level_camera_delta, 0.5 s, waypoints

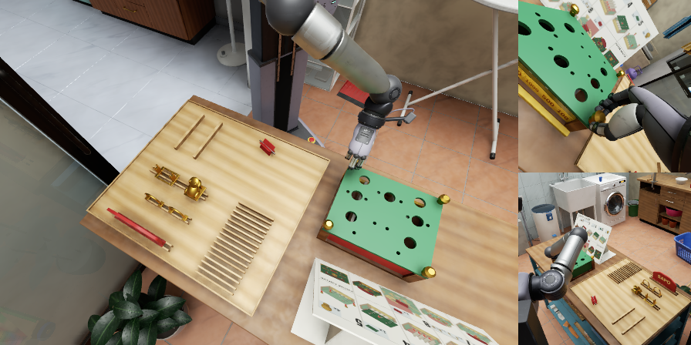R 252 626 375, 0 100 0, -46 0 -89, 17, tips 13 22 104, 21 51 106, 5 53 105, -9 36 47. Base. Camera 748, -2 88 48, 100 3 0

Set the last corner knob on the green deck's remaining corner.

R500503500500508500485t502517495i498491497m500493497r500499500 B500500500
